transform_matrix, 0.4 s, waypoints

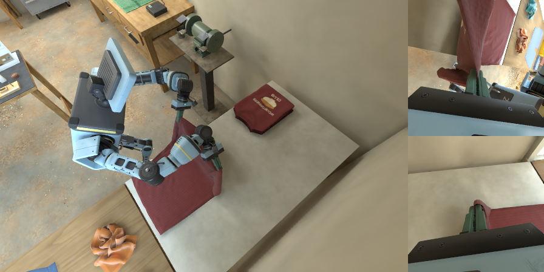R 675 -390 220, 26 -67 -69, -84 -51 18, 2. L 486 -62 222, -34 -51 -79, -70 -42 57, 2. Base. Camera 627 -739 1215, -1 48 -88, 99 -12 -7
right matrix: 0.470 -0.843 0.262 0.675 -0.537 -0.508 -0.673 -0.390 0.700 0.176 -0.692 0.220; gripper: 0.002
left matrix: 0.624 -0.703 -0.340 0.486 -0.750 -0.420 -0.511 -0.062 0.217 0.574 -0.790 0.222; gripper: 0.002
base: 0.000 0.000 0.000

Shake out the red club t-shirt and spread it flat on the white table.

right matrix: 0.471 -0.843 0.261 0.675 -0.536 -0.508 -0.674 -0.390 0.701 0.177 -0.691 0.219; gripper: 0.000
left matrix: 0.625 -0.703 -0.340 0.485 -0.750 -0.419 -0.511 -0.061 0.217 0.575 -0.789 0.222; gripper: 0.000
